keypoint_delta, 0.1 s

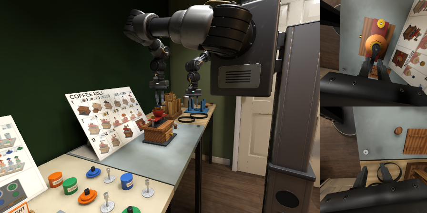R 240 216 1071, 0 100 0, -97 0 25, 36. L -7 140 890, 1 100 0, -91 1 42, 21. Base. Camera 1227, -1 19 98, 100 4 0

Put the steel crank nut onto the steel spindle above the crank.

R513547486505501500495501501 L484474480501499500500499498 B500500500
